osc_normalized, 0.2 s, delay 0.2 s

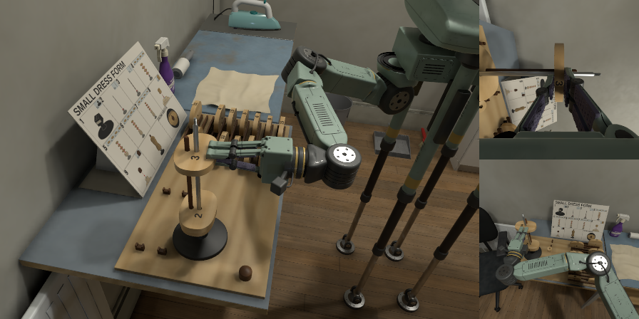R 714 506 284, 100 -2 -1, 1 0 100, 15. Base. Camera 643 1059 756, 3 -76 -65, -100 -8 4

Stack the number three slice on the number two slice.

[-0.001, 0.000, -0.274, 0.000, 0.000, 0.000, 1.00, 0.000, 0.000, 0.000]
